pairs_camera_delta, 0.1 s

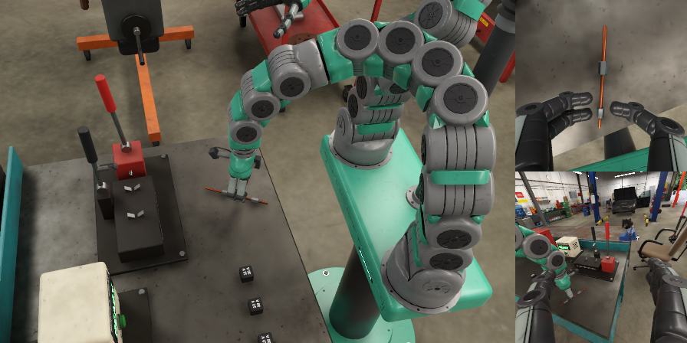R 5 -365 1125, -77 60 -21, -60 -58 55, 126, tips 0 -75 146, 12 74 147, -12 74 147. L -40 47 1187, -5 66 75, 28 -71 64, 21, tips 0 20 129, 12 -19 131, -12 -19 131. Camera 961, 5 -66 -75

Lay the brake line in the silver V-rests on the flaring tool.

R: position x=+0 y=+0 z=+0 | L: position x=+0 y=+14 z=+16 rotation rx=+0.0 ry=+0.0 rz=+0.1 grip=+1 thumb thumb_x=+0 thumb_y=+0 thumb_z=+0 index index_x=+0 index_y=+0 index_z=+0 middle middle_x=+0 middle_y=+0 middle_z=+0
